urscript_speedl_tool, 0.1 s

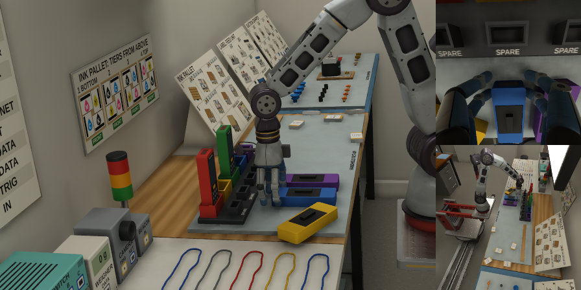R 71 673 1493, 1 100 0, 26 0 97, 54, tips 18 -35 147, 18 35 147, -18 37 147, -18 -36 147. Base. Camera 1506, -4 33 94, 99 11 0

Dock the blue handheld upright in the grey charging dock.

speedl(in_tool([0.000, 0.000, 0.000, 0.00, 0.00, 0.00]), a=5)
rq_move(168)
set_thumb([0.000, 0.025, -0.001])
set_index([0.000, -0.034, -0.001])
set_middle([0.000, -0.038, -0.004])
set_ring([0.000, 0.039, -0.004])
set_base([0.000, 0.000, 0.00])
